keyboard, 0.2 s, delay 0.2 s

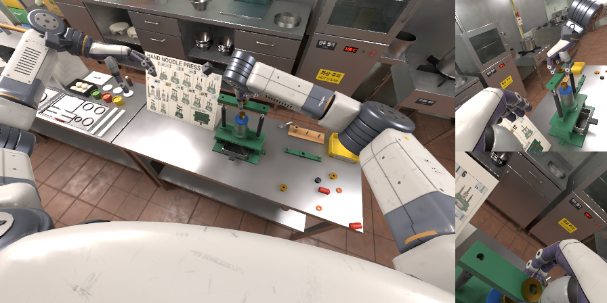R 57 453 499, 1 100 0, 35 -1 94, 28, tips 14 25 124, 24 68 125, 6 68 125, -11 42 56, -22 42 51. L -290 361 500, 39 90 -21, -84 26 -47, 90, tips 15 6 124, 20 -99 125, 4 -99 125, -12 -99 121, -28 -99 105. Base. Head 9 58. Camera 1504, 0 85 53, 100 0 0

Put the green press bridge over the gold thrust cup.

R> f5 x15
